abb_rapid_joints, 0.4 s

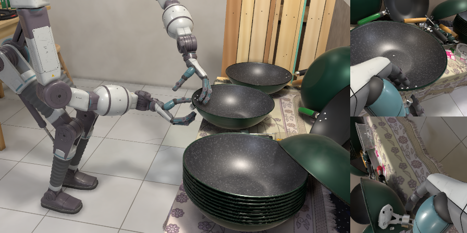R joints 33 3 -52 76 -85 -61 -114, 640 67 582, 91 19 37, 41 -56 -72, 46, tips 21 25 153, 29 91 155, 6 91 154. L joints 91 53 -99 104 58 -23 74, 634 86 644, -27 -60 -75, -96 12 25, 118, tips 20 14 152, 30 -115 154, 6 -135 154. Torso joints 395. Base. Camera 923 -1478 1347, -20 87 -46, 97 23 2
T_ROB_R: MoveAbsJ [33.0,3.4,-51.5,76.2,-85.2,-60.6,-113.7], vmax, fine, tool0;
T_ROB_R: g_MoveTo 46.3;
T_ROB_R: Set_thumb [21.5,24.7,153.3];
T_ROB_R: Set_index [29.4,91.3,155.0];
T_ROB_R: Set_middle [6.0,91.4,154.5];
T_ROB_L: MoveAbsJ [90.9,52.5,-98.9,104.1,57.6,-23.1,73.7], vmax, fine, tool0;
T_ROB_L: g_MoveTo 118.3;
T_ROB_L: Set_thumb [20.0,13.7,151.7];
T_ROB_L: Set_index [30.0,-115.3,154.1];
T_ROB_L: Set_middle [5.8,-134.8,154.3];
Set_torso [394.5];
Set_base [0.0,0.0,0.0];

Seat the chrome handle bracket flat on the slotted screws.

T_ROB_R: MoveAbsJ [33.6,3.0,-51.2,75.9,-84.8,-60.2,-114.1], vmax, fine, tool0;
T_ROB_R: g_MoveTo 46.5;
T_ROB_R: Set_thumb [21.5,25.2,153.8];
T_ROB_R: Set_middle [6.0,91.4,154.9];
T_ROB_L: g_MoveTo 118.0;
T_ROB_L: Set_thumb [19.6,13.7,151.3];
T_ROB_L: Set_index [29.6,-115.4,154.3];
Set_base [-0.1,0.0,0.0];
